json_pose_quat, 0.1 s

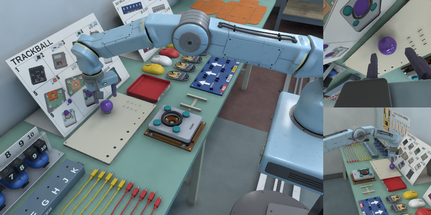R 752 181 82, 0 -1 -100, -50 -87 1, 58. Camera 218 753 680, 34 -68 -65, -90 -44 0
{"arm": {"position": [0.752, 0.181, 0.082], "rotation": [0.005, 0.966, -0.258, 0.000], "gripper": 0.058}}

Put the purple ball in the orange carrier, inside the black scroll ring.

{"arm": {"position": [0.753, 0.181, 0.079], "rotation": [0.004, 0.966, -0.258, 0.001]}}
